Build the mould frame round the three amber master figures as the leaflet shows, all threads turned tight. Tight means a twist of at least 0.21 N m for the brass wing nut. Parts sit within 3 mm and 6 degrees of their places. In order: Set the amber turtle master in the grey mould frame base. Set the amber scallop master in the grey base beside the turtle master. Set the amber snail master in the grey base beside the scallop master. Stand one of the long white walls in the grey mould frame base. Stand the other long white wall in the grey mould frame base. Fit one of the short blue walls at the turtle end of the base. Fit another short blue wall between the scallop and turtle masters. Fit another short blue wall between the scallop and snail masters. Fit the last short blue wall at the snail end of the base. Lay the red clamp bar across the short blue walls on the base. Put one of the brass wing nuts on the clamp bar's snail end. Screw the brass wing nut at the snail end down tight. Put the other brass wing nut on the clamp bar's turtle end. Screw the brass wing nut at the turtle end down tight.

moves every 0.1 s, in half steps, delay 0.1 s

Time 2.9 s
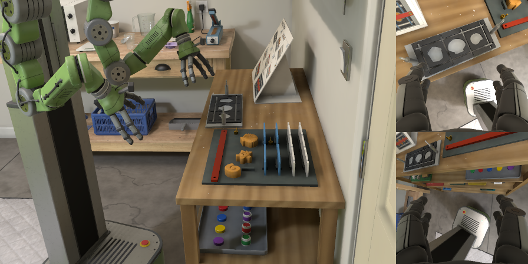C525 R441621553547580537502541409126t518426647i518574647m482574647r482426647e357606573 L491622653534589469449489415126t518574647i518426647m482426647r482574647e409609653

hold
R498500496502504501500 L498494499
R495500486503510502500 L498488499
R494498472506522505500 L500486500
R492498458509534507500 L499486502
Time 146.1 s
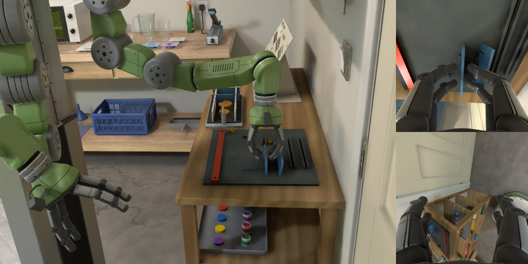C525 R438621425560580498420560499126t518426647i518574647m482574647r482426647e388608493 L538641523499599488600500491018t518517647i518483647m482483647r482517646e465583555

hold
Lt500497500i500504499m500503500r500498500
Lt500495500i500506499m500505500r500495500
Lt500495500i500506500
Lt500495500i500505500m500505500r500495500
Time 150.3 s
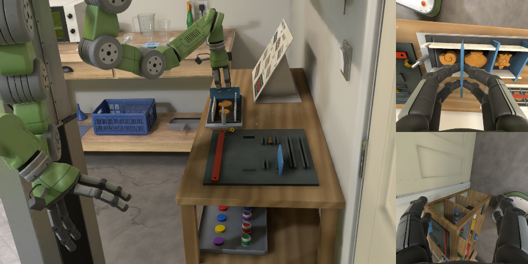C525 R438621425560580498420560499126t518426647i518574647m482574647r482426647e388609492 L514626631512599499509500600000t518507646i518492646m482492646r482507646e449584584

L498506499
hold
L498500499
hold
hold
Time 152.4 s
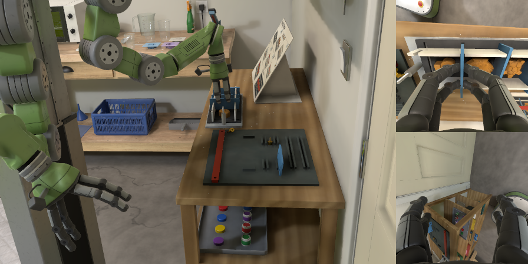C525 R438621425560580498420560499126t518426647i518574647m482574647r482426647e388609492 L513638631512599498511500599000t518507646i518492646m482492646r482507646e448589583

L497506500
L497504500
L498504499
L498506499
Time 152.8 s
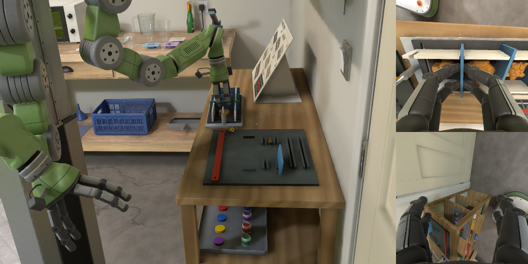C525 R438621425560580498420560499126t518426647i518574647m482574647r482426647e388609492 L513640631512599499511500599000t518507646i518492646m482492646r482508646e448590583

L498506499
hold
L498500499
hold
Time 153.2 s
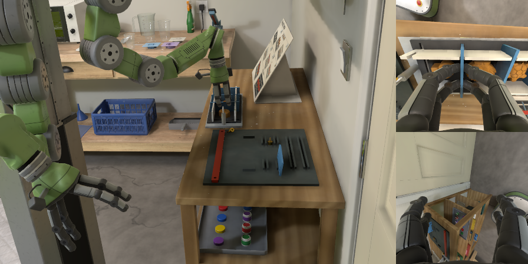C525 R438621425560580498420560499126t518426647i518574647m482574647r482426647e388609492 L514641631512599499511500599000t518507646i518492646m482493646r482508646e448590583

hold
Lt500492496i500513494m500513494r500487494
Lt500499500i500501500m500501500r500499500
Lt500501500i500499500m500499500r500501500
Lt500501500i500499500m500499500r500501500
L500500500t500502499i500498499m500498499r500502499
Lt500502500i500498500m500498500r500502500
Lt500507500i500493500m500493500r500507500
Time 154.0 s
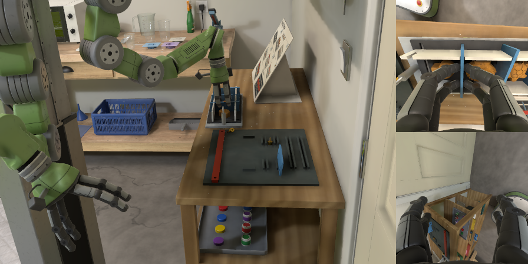C525 R438621425560580498420560499126t518426647i518574647m482574647r482426647e388609492 L514641631512599499511500599005t518510646i518489646m482490646r482510646e448590583

L498494499
L497482500
L497468500
L496444499
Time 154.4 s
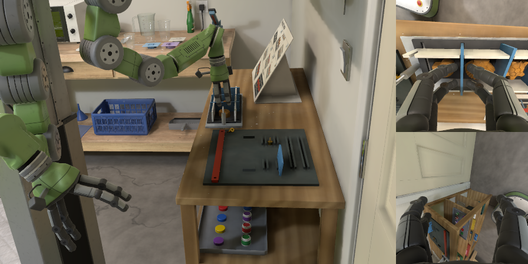C525 R438621425560580498420560499126t518426647i518574647m482574647r482426647e388609492 L514638631512599499511500599017t518516646i518483646m482484646r482516646e448590583

L499428492
L514440453502506501500
L527462410503516502500
L533478392505530504500
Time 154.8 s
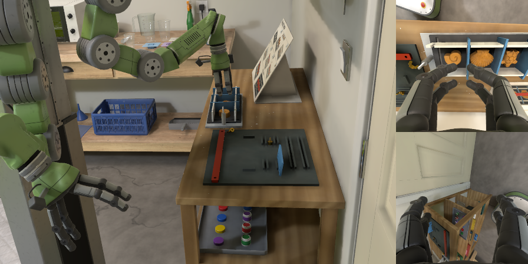C525 R438621425560580498420560499126t518426647i518574647m482574647r482426647e388609492 L516626624512599499514499599018t518516646i518483646m482483646r482517646e448586582

L533488392508540503500
L532494396509546502500
L530496399507550501500
L530498399504552501500
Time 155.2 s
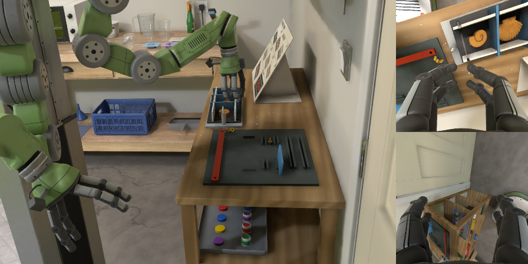C525 R438621425560580498420560499126t518426647i518574647m482574647r482426647e388609492 L523624601510599503544493589018t518516646i518483646m482483646r482517646e448585575

L530498399503552500500
L530498399500552500500e512490481
L530498399500552500500e516488482
L530498399501552498500e522492482
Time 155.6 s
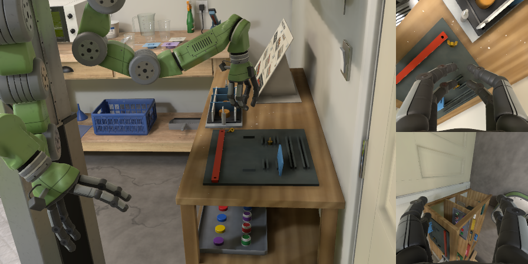C525 R438621425560580498420560499126t518426647i518574647m482574647r482426647e388608493 L530623578510599502575491565018t518516646i518483646m482483646r482517646e450583570

L530500399500552500500e527494478
L530502399499552502500e536490477
L532502400496550502500
L532502400492550504500
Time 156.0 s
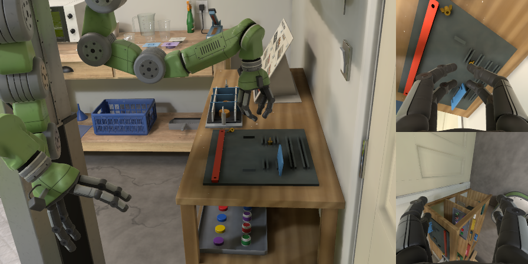C525 R438621425560580498420560499126t518426647i518574647m482574647r482426647e388608493 L537624556509600499595492531018t518516646i518483646m482483646r482517646e456581565

L532504403489550507500
L531504405489542507500
L529506411491532505500
L524512423492520504500
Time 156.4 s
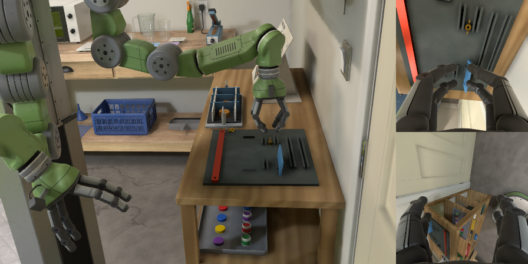C525 R438621425560580498420560499126t518426647i518574647m482574647r482426647e388607493 L544625534501600491600498498018t518516646i518483646m482483646r482517646e468577559

L520514442495510504500
L511518466
L504518485
L500514497
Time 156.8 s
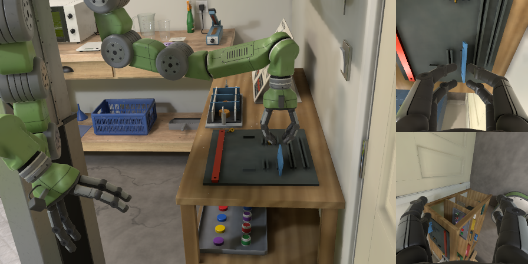C525 R438622425560580498420560499126t518426647i518574647m482574647r482426647e388607493 L547629522498599489599501490018t518516646i518483646m482483646r482517646e475575553

L499508502498500499500
L499506504
hold
hold
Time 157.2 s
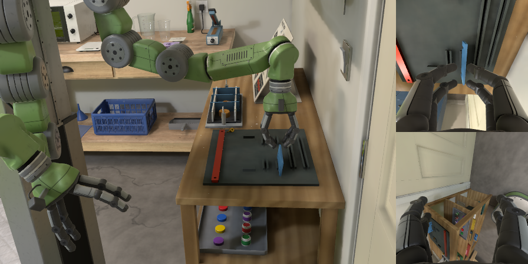C525 R438621425560580498420560499126t518426647i518574647m482574647r482426647e388607493 L547631523498599488600501490018t518516646i518483646m482483646r482517646e475577553

L498500499
hold
hold
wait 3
L502512501
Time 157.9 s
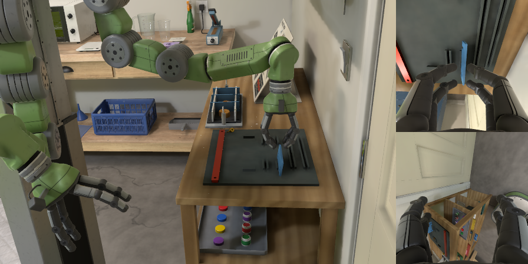C525 R438621425560580498420560499126t518426647i518574647m482574647r482426647e388607493 L547632522498599488600501490018t518516646i518483646m482483646r482517646e475577553

L506528499498500499500
L506534499
L502532501
L499522502501500498500
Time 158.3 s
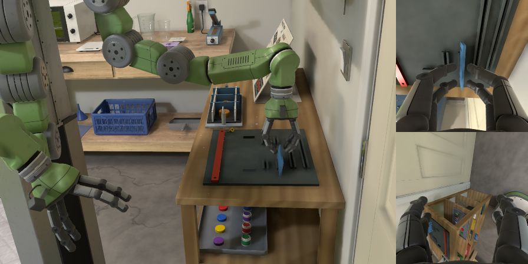C525 R438621425560580498420560499126t518426647i518574647m482574647r482426647e388607493 L549637522498599487600500490018t518516646i518483646m482483646r482517646e476579553

L499512502
L494506501
hold
L493502502
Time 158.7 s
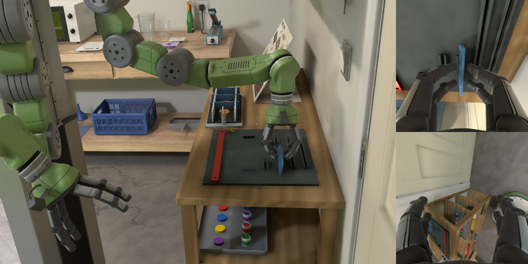C525 R438621425560580498420560499126t518426647i518574647m482574647r482426647e388607493 L549640522499599488600500490018t518516646i518483646m482483646r482517646e476580553

L493502502
L494500501
hold
hold
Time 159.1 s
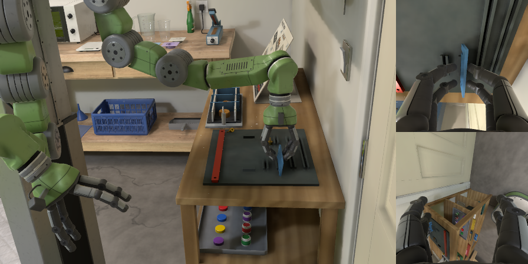C525 R438621425560580498420560499126t518426647i518574647m482574647r482426647e388607493 L548641522499599488600500490018t518516646i518483646m482483646r482517646e475581553

hold
Lt500496500i500505500m500504500r500496500
hold
Lt500496500m500504500r500496500
Lt500496500i500505500m500504500r500496500
Lt500496500i500505500m500504500r500496500
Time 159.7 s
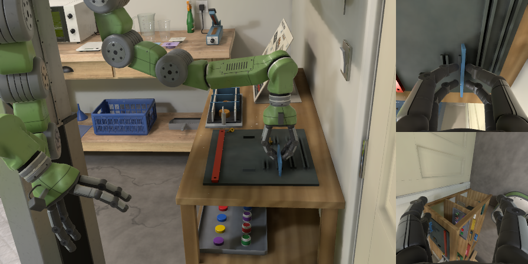C525 R438621425560580498420560499126t518426647i518574647m482574647r482426647e388607493 L548641522499599488600500490010t518513646i518487646m482487646r482513646e475581553

Lt500496500i500505500m500504500r500496500
Lt500496500i500505500m500505500r500495500
Lt500501500i500500499m500505500r500495500
Lt500499499i500503499m500502499r500499499
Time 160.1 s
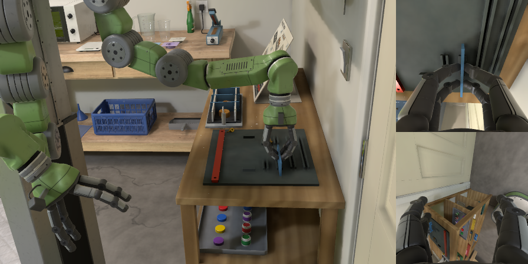C525 R438621425560580498420560499126t518426647i518574647m482574647r482426647e388607493 L548641522499599488600500490003t518509647i518491647m482491647r482509647e475581553

Lt500492496i500512494m500510495r500490495
Lt500485492i500521489m500519489r500481489
Lt500481491i500526486m500525486r500475486
hold
Lm500523487
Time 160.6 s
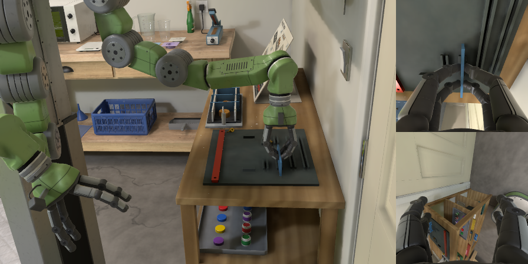C525 R438621425560580498420560499126t518426647i518574647m482574647r482426647e388607493 L548641522499599488600500490000t518508646i518493646m482493646r482508646e475581553

Lt500483491
hold
hold
L499484502
L499466502
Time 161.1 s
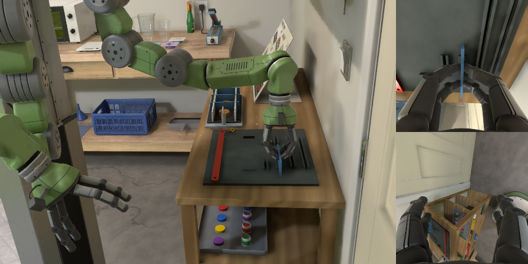C525 R438621425560580498420560499126t518426647i518574647m482574647r482426647e388607493 L548641522499599488600500490000t518507646i518492646m482493646r482508645e475581553

L498442503
L494422511500496500500
L483414535506486499500
L471420564512474501500
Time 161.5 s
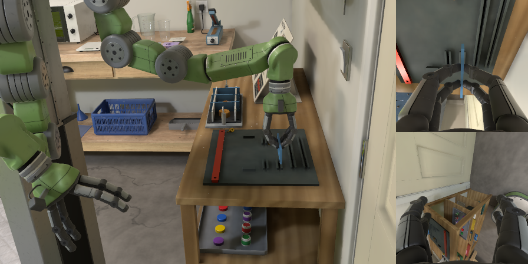C525 R438621425560580498420560499126t518426647i518574647m482574647r482426647e388607493 L547629523500599488600499491000t518507646i518492646m482493646r482508645e474577554

L463438583513460503500
L462460592513450503500
L461474596510444503500
Re500502500 L460484598506442505500e461490531
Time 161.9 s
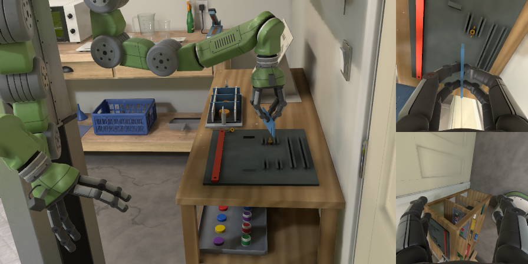C525 R438621425560580498420560499126t518426647i518574647m482574647r482426647e388607493 L541616540502600496598499519000t518507646i518492646m482493646r482508645e467574559

L458490599505442504500
L457494601503442502500
L457498601502442501500
L456500600500444503500
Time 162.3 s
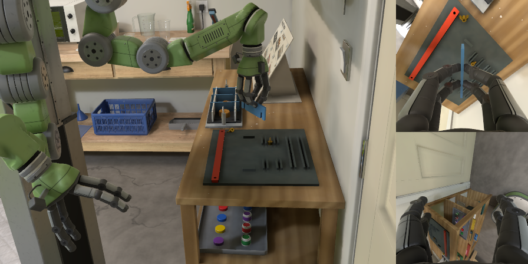C525 R438621425560580498420560499126t518426647i518574647m482574647r482426647e388608493 L532613561501600499581499558000t518507646i518492646m482493646r482508645e458573566

L457502598500444500500
L458504599501442498500
L457510601498442496500
L457512601498444493500
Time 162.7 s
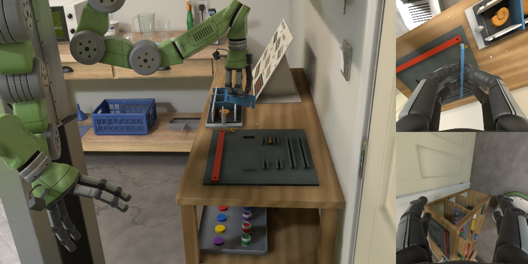C525 R438621425560580498420560499126t518426647i518574647m482574647r482426647e388608493 L523614582502600499550500587000t518507646i518492646m482493646r482508645e450576571

L458520597497452490500
L460526588499462489500
L468534571501474493500
L476540550501486496500
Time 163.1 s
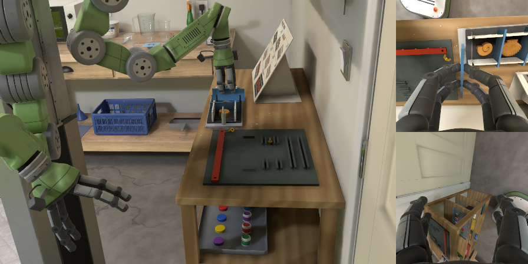C525 R438621425560580498420560499126t518426647i518574647m482574647r482426647e388608493 L515618603510599498516500599000t518507646i518492646m482493646r482508645e444583574

L488536526
L495528509501498498500
L499520502
L498512499
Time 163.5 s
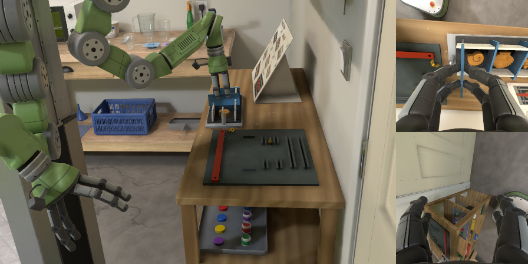C525 R438621425560580498420560499126t518426647i518574647m482574647r482426647e388608493 L512626611513599499509500600000t518507646i518492646m482493646r482508645e441588574

L498504499
L497502500
hold
hold
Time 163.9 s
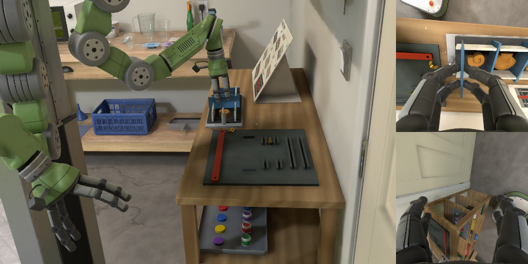C525 R438621425560580498420560499126t518426647i518574647m482574647r482426647e388608493 L512627611513599499509500600000t518507646i518492646m482493646r482508645e441589574

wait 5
L498504499500502500500
L497508498
L496508499500502500500
L497506500
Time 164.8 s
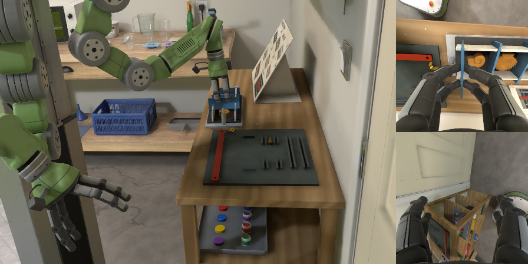C525 R438621425560580498420560499126t518426647i518574647m482574647r482426647e388608493 L512629610512599499510500600000t518507646i518492646m482493646r482508645e441590574

L497510500
L498516499
L498524499
L497530500
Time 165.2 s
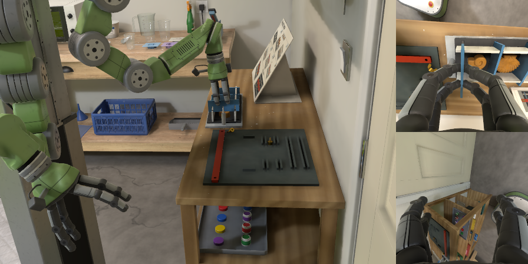C525 R438621425560580498420560499126t518426647i518574647m482574647r482426647e388608493 L511631610512599499510500599000t518507646i518493646m482493646r482508645e440591574

L497530500
L497526500
L497520500
L497514500
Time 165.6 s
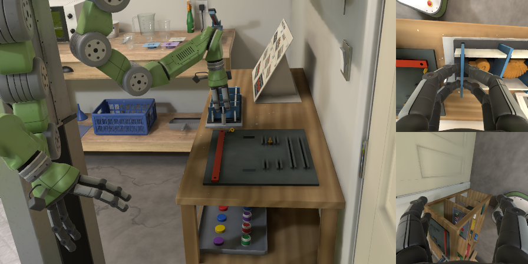C525 R438621425560580498420560499126t518426647i518574647m482574647r482426647e388608493 L511638610512599499510500599000t518507646i518493646m482493646r482508645e439594573

L498508499
L498506499
L498506499
L500504500
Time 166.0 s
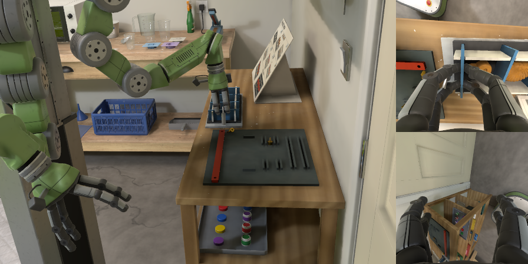C525 R438621425560580498420560499126t518426647i518574647m482574647r482426647e388608493 L511640610512599499510500599000t518507646i518493646m482493646r482508645e439594573

hold
L500502500
L500504500
hold
hold
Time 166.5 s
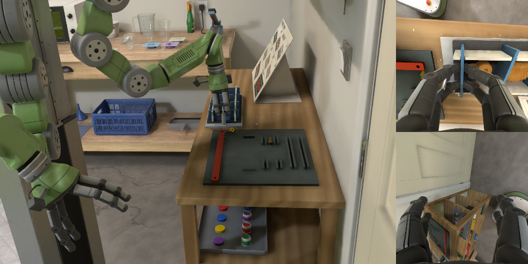C525 R438621425560580498420560499126t518426647i518574647m482574647r482426647e388608493 L512641610512599499510500599000t518508646i518492646m482492646r482508646e439595573

Lt500491496i500513494m500512495r500488495
L498502499t500501500i500501500m500501500r500499500
Li500499500m500499500r500501500
Lt500501500i500499500m500499500r500501500
Lt500501500i500498500m500498500r500501500
Lt500502500i500498500m500497500r500502500
Lt500507500i500492500m500493500r500507500
